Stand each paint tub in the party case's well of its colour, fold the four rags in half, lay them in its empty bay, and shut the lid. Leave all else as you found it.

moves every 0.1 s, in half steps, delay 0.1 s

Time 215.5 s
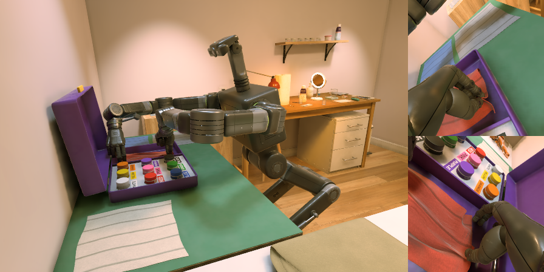C518 R407603499500600499531499405057t510510624i524582625m506582625r490540566l478539559e444560581 L456601509500600501531501405000t516461622i524452625m505463619r490457556l478458550e501546418

R536492506t504501500e501494527 L496498499
R533498504t505501500
R524506502 L502498501
R514512501
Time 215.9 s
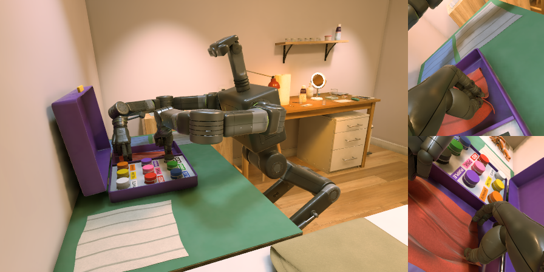C518 R413603500500600498531498405056t514511624i524582625m506582625r490540566l478539559e445559587 L455601509499600501531501405000t516461622i524452625m505463619r490457556l478458550e501546418

R506516502
R502514501
hold
R503508500
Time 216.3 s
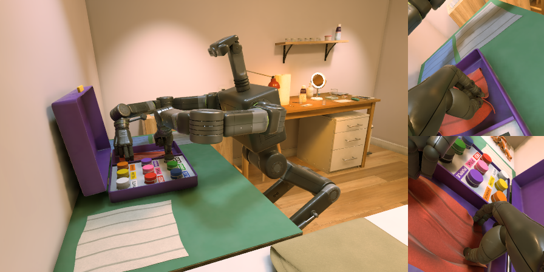C518 R413605500500600498531499405056t515511624i524582625m506582625r490540566l478539559e445561587 L455601509499600501531501405000t516461622i524452625m505463619r490457556l478458550e501546418

hold
R502508501
hold
Rt500506500i500495500m500495500
R500508503
R501508506i500495500m500495500
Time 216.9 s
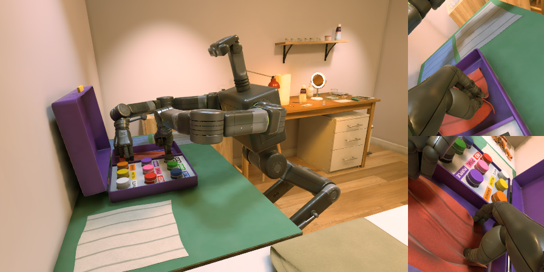C518 R413605500500600499531499405054t515511624i524580625m506580626r490540566l478539559e445560587 L455601509499600501531501405000t516461622i524452625m505463619r490457556l478458550e501546418

R501508506i500495500m500495500
R501508506t500505500m500495500
R501508506t500505500i500496500m500495499
R501508506i500496500m500494499
